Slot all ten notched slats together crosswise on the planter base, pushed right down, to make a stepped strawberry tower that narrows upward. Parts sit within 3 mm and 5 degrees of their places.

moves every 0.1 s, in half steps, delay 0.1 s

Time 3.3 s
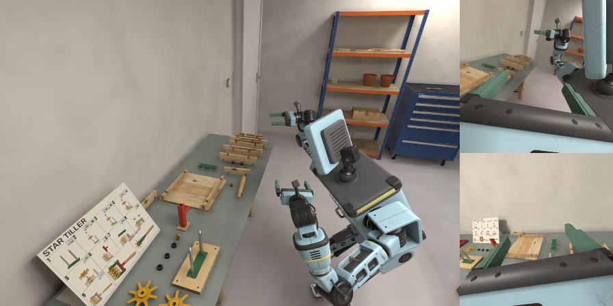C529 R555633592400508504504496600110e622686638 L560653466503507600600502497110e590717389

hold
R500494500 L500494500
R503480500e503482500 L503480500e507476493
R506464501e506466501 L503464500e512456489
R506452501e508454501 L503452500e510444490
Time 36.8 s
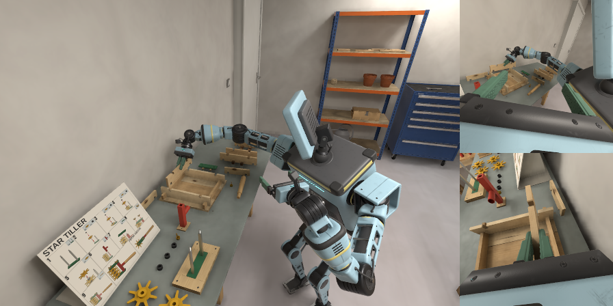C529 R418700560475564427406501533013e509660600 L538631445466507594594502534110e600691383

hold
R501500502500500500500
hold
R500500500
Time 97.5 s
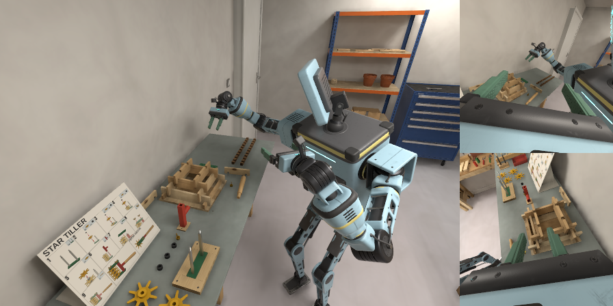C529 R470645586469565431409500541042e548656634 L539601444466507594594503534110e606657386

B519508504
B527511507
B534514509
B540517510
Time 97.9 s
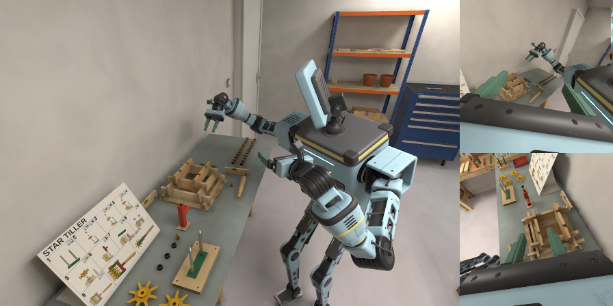C529 R462646574470565430408500539042e539656623 L533601433464507593593503536110e602657376

B546519511
B552522513
B556524514
B559525515
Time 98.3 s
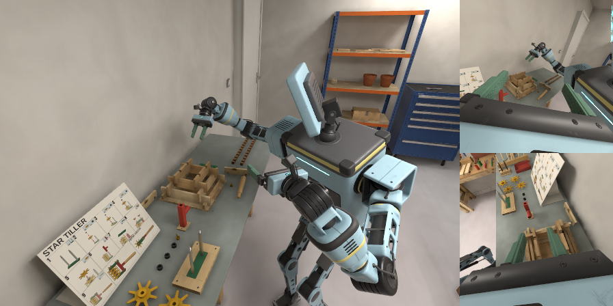C529 R445646548473565429407500536042e520656600 L522601410461507592592503539110e593657355

B561526515
B563527516
B563527516
B562527516
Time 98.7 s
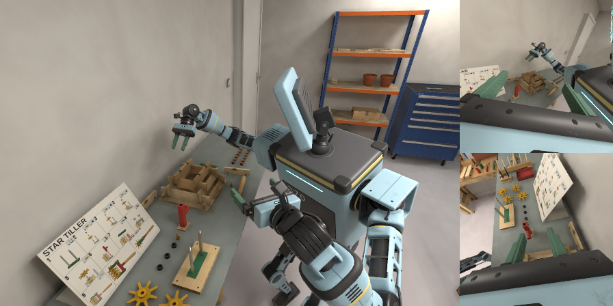C529 R424646510477565428405500530042e498656570 L508601376456507589590503544110e583657329

B561526515
B558525514
B555523513
B550521513
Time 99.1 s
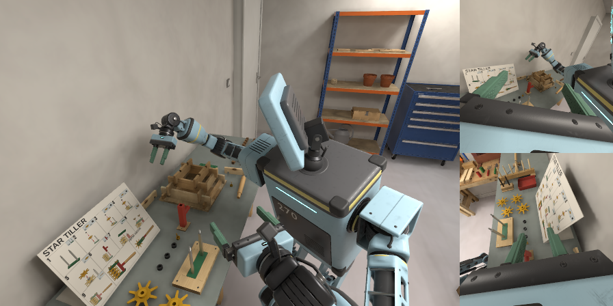C529 R408645479480565427403500526042e479656542 L498601349452507587588503548110e574657305

B545519512
B539516510
B532514508
B525511506
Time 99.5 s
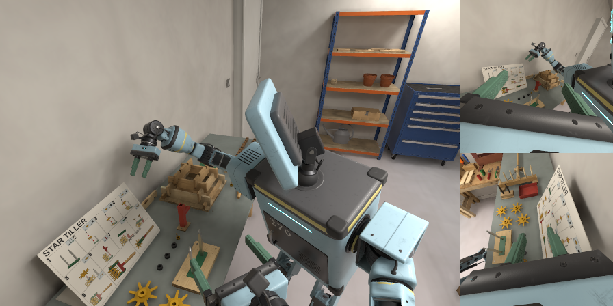C529 R399646460482565426403500524042e467656521 L492601332450507586586503550110e570657288

B518507504
B510504502
hold
hold
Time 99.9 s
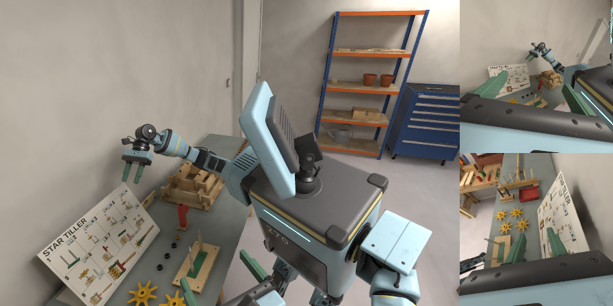C529 R397646453483565426403500523042e464656515 L490601327449507586586503551110e568657283

hold
hold
hold
R499500498
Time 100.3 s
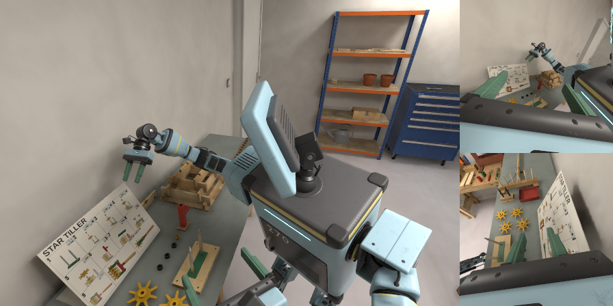C529 R397645454483565426403500523042e464656516 L491601327449507586586503551110e568657283

hold
hold
hold
Re505490506
